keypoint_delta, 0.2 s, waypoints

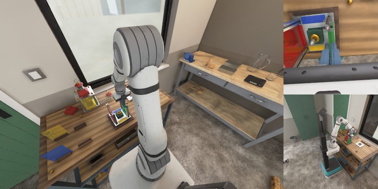R -141 555 469, 0 100 0, 80 0 60, 2. Base. Camera 707, 0 70 72, 100 0 0

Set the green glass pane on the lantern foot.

R500500501489500492510500508 B500500500
